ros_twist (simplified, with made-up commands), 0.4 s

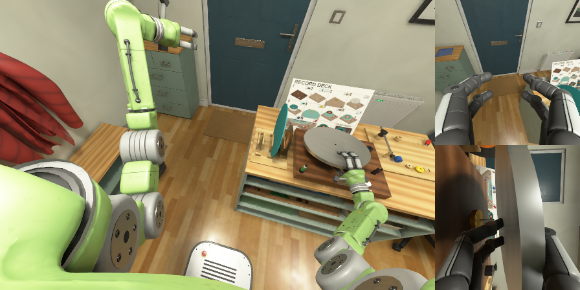R 658 -438 152, 97 25 0, 1 0 100, 8, tips 18 -11 143, 18 13 146, -18 13 146, -18 -11 144. L 723 299 548, 87 -20 -45, -22 -97 0, 52, tips 18 34 146, 18 -34 147, -18 -35 147, -18 35 147. Base. Head 15 54. Camera 108 17 811, 56 15 -81, 26 -97 0

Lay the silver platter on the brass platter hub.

right_twist: {linear: {x: 0.005, y: 0.000, z: -0.027}, angular: {x: 0.04, y: -0.15, z: 0.02}}
right_gripper: {position: 0.000}
right_thumb: {thumb_x: 0.000, thumb_y: 0.000, thumb_z: 0.000}
right_index: {index_x: 0.000, index_y: 0.000, index_z: 0.000}
right_middle: {middle_x: 0.000, middle_y: 0.000, middle_z: 0.000}
right_ring: {ring_x: 0.000, ring_y: 0.000, ring_z: 0.000}
left_twist: {linear: {x: 0.000, y: 0.000, z: 0.000}, angular: {x: 0.00, y: 0.00, z: 0.00}}
left_gripper: {position: 0.052}
left_thumb: {thumb_x: 0.000, thumb_y: 0.000, thumb_z: 0.000}
left_index: {index_x: 0.000, index_y: 0.000, index_z: 0.000}
left_middle: {middle_x: 0.000, middle_y: 0.000, middle_z: 0.000}
left_ring: {ring_x: 0.000, ring_y: 0.000, ring_z: 0.000}
cmd_vel: {linear: {x: 0.000, y: 0.000}, angular: {z: 0.000}}
head: {pan: 0.00, tilt: 0.00}
